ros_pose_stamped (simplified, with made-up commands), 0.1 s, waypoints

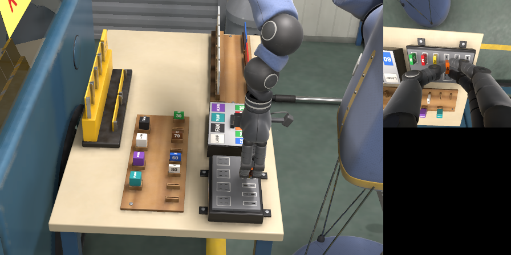R 409 315 103, 2 1 -100, -13 99 1, 2, tips 0 -12 176, 15 12 178, -15 12 178. Camera 387 1488 1067, 11 -80 -59, -99 -16 3
pose: {position: {x: 0.4090, y: 0.3153, z: 0.1027}, orientation: {x: -0.065, y: 0.998, z: 0.005, w: 0.008}}
gripper: {position: 0.0020}
thumb: {thumb_x: 0.0000, thumb_y: -0.0123, thumb_z: 0.1757}
index: {index_x: 0.0152, index_y: 0.0121, index_z: 0.1778}
middle: {middle_x: -0.0152, middle_y: 0.0123, middle_z: 0.1780}

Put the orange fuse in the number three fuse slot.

pose: {position: {x: 0.4070, y: 0.3151, z: 0.0877}, orientation: {x: -0.065, y: 0.998, z: 0.003, w: 0.003}}
gripper: {position: 0.0000}
thumb: {thumb_x: 0.0000, thumb_y: 0.0192, thumb_z: 0.1564}
index: {index_x: 0.0152, index_y: -0.0140, index_z: 0.1647}
middle: {middle_x: -0.0152, middle_y: -0.0147, middle_z: 0.1640}
